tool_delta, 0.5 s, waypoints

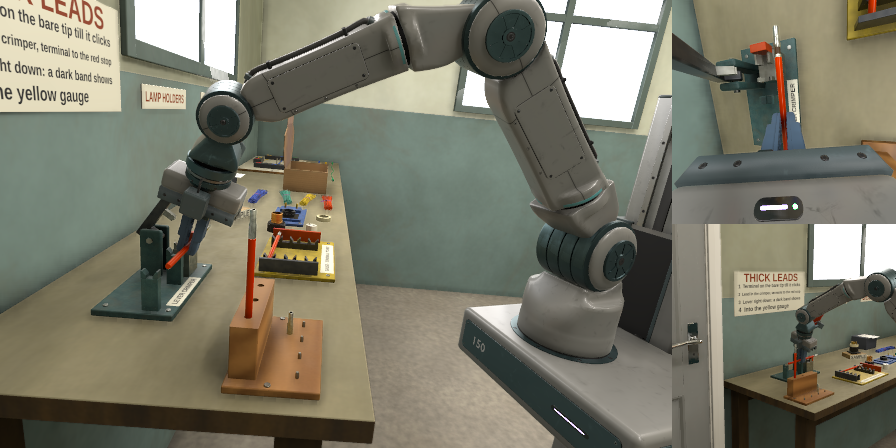R -209 221 623, -30 92 24, 95 31 1, 7. Base. Camera 312, 2 26 97, 100 -10 0

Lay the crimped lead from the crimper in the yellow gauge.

R665629522496500499493 B500500499
